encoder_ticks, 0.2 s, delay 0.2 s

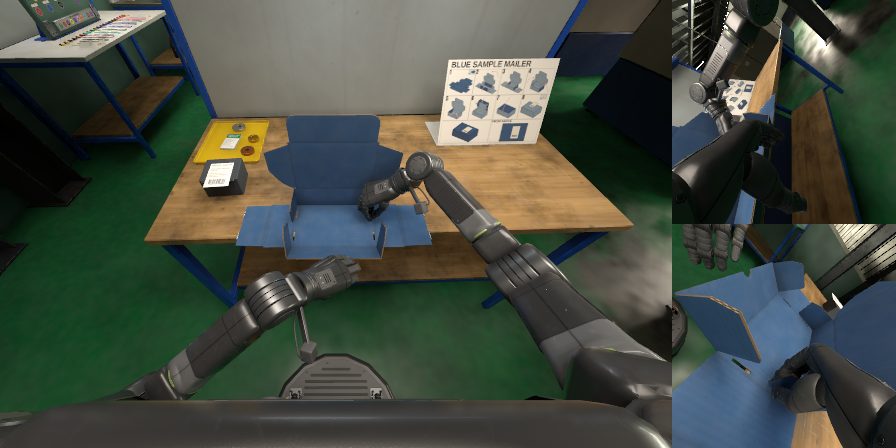R joints 50 23 -43 70 76 -75 -69, 540 -108 869, 15 1 -99, -2 100 1, 0, tips 19 39 125, 27 51 125, 5 51 123, -12 48 121, -27 50 109. L joints 7 22 -46 133 12 -70 -14, 309 2 880, 37 0 -93, -39 91 -16, 88, tips 15 5 124, 21 -99 125, 4 -98 125, -12 -99 122, -28 -99 105. Torso joints 343. Base. Head 0 52. Camera 70 0 1428, 61 0 -79, 0 -100 0
2613,2315,1554,2842,2918,1200,1269,0,19,39,125,27,51,125,5,51,123,-12,48,121,-27,50,109,2126,2300,1519,3564,2186,1247,1887,88,15,5,124,21,-99,125,4,-98,125,-12,-99,122,-28,-99,105,343,0,0,2048,2047,2635

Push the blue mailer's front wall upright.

2605,2312,1547,2831,2916,1201,1257,0,18,69,110,20,37,118,5,47,121,-12,45,120,-27,50,109,2014,2270,1462,3441,1896,1530,1882,88,15,5,124,21,-99,125,4,-99,125,-13,-100,122,-28,-99,105,343,0,0,2048,2048,2635
